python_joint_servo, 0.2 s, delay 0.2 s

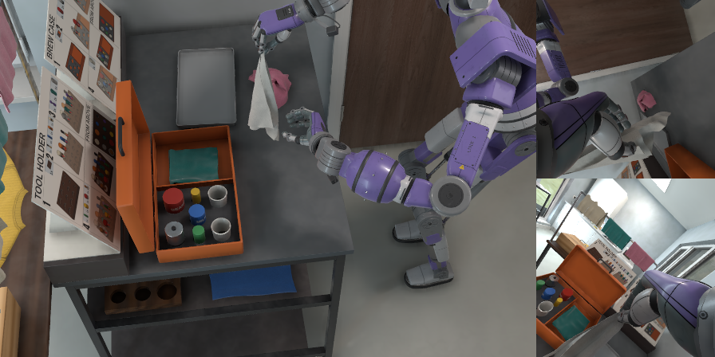R joints 106 11 -56 99 26 -103 50, 590 20 1189, 36 -9 -93, 93 12 35, 0, tips 16 40 125, 17 52 126, 4 45 124, -13 47 121. L joints 59 51 -42 101 115 -46 -136, 532 97 960, 75 -51 -42, 56 83 0, 25, tips 15 -26 124, 21 -66 126, 4 -67 125, -13 -66 122. Torso joints 447. Base. Camera 720 1359 2507, -6 -58 -81, -99 12 -2
right.servo_j([1.847, 0.190, -0.983, 1.722, 0.457, -1.791, 0.877])
right.gripper.move(0.000)
right.move_thumb(0.016, 0.040, 0.125)
right.move_index(0.017, 0.052, 0.126)
right.move_middle(0.004, 0.045, 0.124)
right.move_ring(-0.013, 0.047, 0.121)
left.servo_j([1.023, 0.884, -0.741, 1.758, 2.010, -0.803, -2.375])
left.gripper.move(0.025)
left.move_thumb(0.015, -0.026, 0.124)
left.move_index(0.021, -0.066, 0.126)
left.move_middle(0.004, -0.067, 0.125)
left.move_ring(-0.013, -0.066, 0.122)
torso.move(0.447)
base.move(0.000, 0.000, 0.000)

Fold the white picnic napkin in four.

right.servo_j([1.847, 0.190, -0.983, 1.723, 0.457, -1.792, 0.877])
right.move_thumb(0.018, 0.063, 0.115)
right.move_index(0.019, 0.036, 0.120)
right.move_middle(0.004, 0.041, 0.122)
left.servo_j([1.109, 0.767, -0.739, 1.543, 2.062, -0.991, -2.509])
left.gripper.move(0.020)
left.move_thumb(0.015, -0.030, 0.124)
left.move_index(0.021, -0.063, 0.125)
left.move_middle(0.004, -0.065, 0.125)
